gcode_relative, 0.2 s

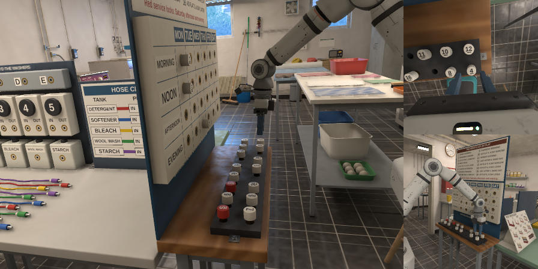R 591 -133 941, 6 1 -100, 10 -100 0, 44. Camera 400 917 1249, 36 -89 -28, -93 -36 -7

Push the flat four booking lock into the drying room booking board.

G91 G1 X0.3 Y-2.5 Z-6.1 A0.2 B2.2 C0.7 S44.1
